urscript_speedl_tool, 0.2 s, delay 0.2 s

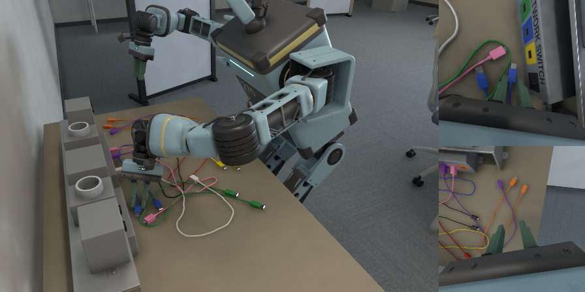R -327 488 1310, -21 96 -20, -68 0 73, 32. L -236 662 745, -16 89 -43, -98 -20 -5, 18. Base. Camera 680, 0 53 85, 100 0 0

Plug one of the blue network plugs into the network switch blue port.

speedl(in_tool([0.000, 0.000, 0.000, 0.00, 0.00, 0.00]), a=5) # right
rq_move(181) # right
speedl(in_tool([0.000, 0.000, 0.000, 0.00, 0.00, 0.00]), a=5) # left
rq_move(237) # left
set_base([0.000, 0.000, 0.00])
